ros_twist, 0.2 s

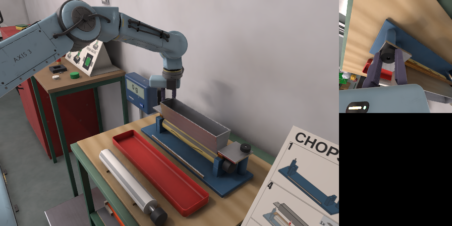R 732 165 118, 0 0 -100, 73 -69 0, 25. Base. Camera 213 -495 533, 53 69 -49, 79 -61 1

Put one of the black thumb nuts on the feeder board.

twist: {linear: {x: 0.012, y: 0.021, z: 0.000}, angular: {x: 0.04, y: -0.01, z: 2.07}}
gripper: {position: 0.000}
cmd_vel: {linear: {x: 0.000, y: 0.000}, angular: {z: 0.00}}
